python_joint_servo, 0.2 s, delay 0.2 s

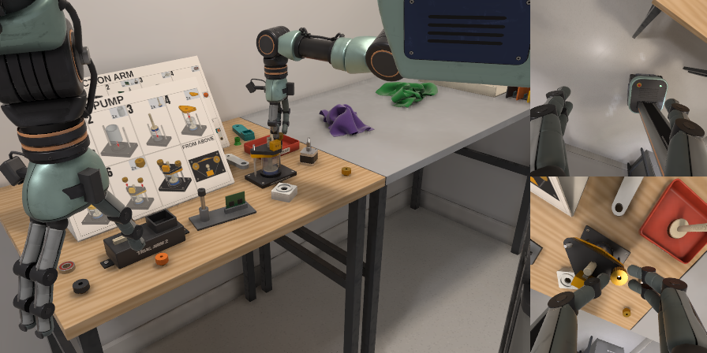R joints 26 26 66 23 -94 70, 535 -443 121, 0 0 -100, 16 -99 0, 25, tips 0 -22 146, 12 20 147, -12 21 147. L joints -40 133 126 -85 34 -41, 377 356 265, 0 0 -100, 0 -100 0, 126, tips 0 75 145, 12 -74 147, -12 -74 147. Torso joints 862. Base. Camera 4 639 586, 42 -79 -45, -89 -45 -5
right.servo_j([0.449, 0.446, 1.151, 0.399, -1.635, 1.229])
right.gripper.move(0.025)
right.move_thumb(0.000, -0.022, 0.146)
right.move_index(0.012, 0.020, 0.147)
right.move_middle(-0.012, 0.021, 0.147)
left.servo_j([-0.697, 2.319, 2.191, -1.480, 0.599, -0.715])
left.gripper.move(0.126)
left.move_thumb(0.000, 0.075, 0.145)
left.move_index(0.012, -0.074, 0.147)
left.move_middle(-0.012, -0.074, 0.147)
torso.move(0.862)
base.move(0.000, 0.000, 0.000)

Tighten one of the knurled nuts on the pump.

right.servo_j([0.444, 0.449, 1.159, 0.401, -1.636, 0.327])
